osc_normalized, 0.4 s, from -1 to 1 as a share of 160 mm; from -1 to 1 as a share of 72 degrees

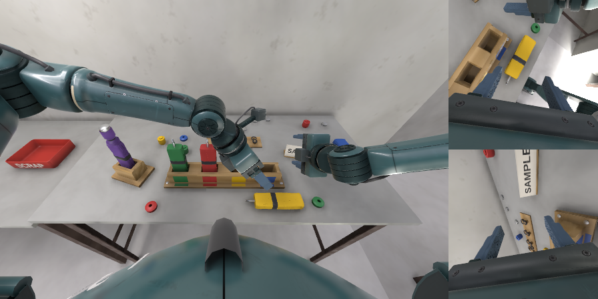R 479 -236 130, 79 4 -61, -61 -1 -79, 74. L 362 -90 163, 0 -57 -82, -94 -27 19, 74. Base. Head 0 45. Camera 111 0 502, 71 0 -71, 0 -100 0

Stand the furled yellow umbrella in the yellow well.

[0.133, -0.529, -0.063, -0.337, 0.023, 0.257, -0.35, 0.002, -0.256, -0.464, -0.098, -0.128, -0.160, -0.35, 0.000, 0.000, 0.000, 0.000, 0.000]
